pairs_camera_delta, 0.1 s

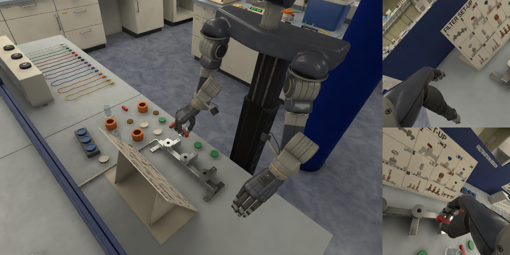R -29 22 1046, -5 73 69, -94 21 -29, 9, tips 15 32 124, 24 55 125, 6 57 125, -10 43 56, -22 42 51. L 190 232 759, -4 73 68, 88 -30 38, 96, tips 15 12 123, 21 -106 124, 4 -106 125, -13 -107 122, -28 -104 102. Base. Camera 895, 4 -73 -68

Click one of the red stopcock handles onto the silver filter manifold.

R: position x=+22 y=+14 z=-13 rotation rx=+0.2 ry=-2.9 rz=-2.7 grip=-9 thumb thumb_x=+1 thumb_y=+13 thumb_z=-4 index index_x=-1 index_y=-7 index_z=-3 middle middle_x=+0 middle_y=-6 middle_z=-3 ring ring_x=+0 ring_y=+0 ring_z=+0 little little_x=+0 little_y=+0 little_z=+0 | L: position x=+0 y=+0 z=+0 | base forward=+0 left=+0 turn_left=+0.0
